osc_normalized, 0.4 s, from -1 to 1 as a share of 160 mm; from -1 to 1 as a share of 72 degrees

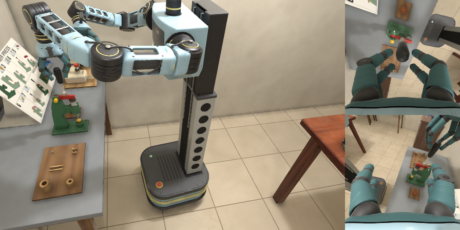R 421 -142 1102, -7 89 -46, 98 16 15, 112, tips 19 -66 131, 19 66 131, -19 66 131, -19 -66 131. L 530 46 1092, 0 0 -100, -98 -18 0, 36, tips 18 26 131, 19 -27 131, -19 -25 131, -19 25 131. Base. Camera 352 908 1574, -25 -71 -66, -95 30 4

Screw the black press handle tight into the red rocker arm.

[0.000, 0.000, 0.000, 0.000, 0.000, 0.000, -1.00, 0.000, 0.000, 0.000, 0.000, 0.000, 0.000, 0.000, 0.000, 0.000, 0.000, 0.000, 0.000, -0.068, -0.062, 0.000, 0.002, 0.000, 0.637, 0.36, 0.000, 0.000, 0.000, 0.000, 0.000, 0.000, 0.000, -0.006, 0.000, 0.000, 0.010, 0.000, 0.000, 0.000, 0.000]
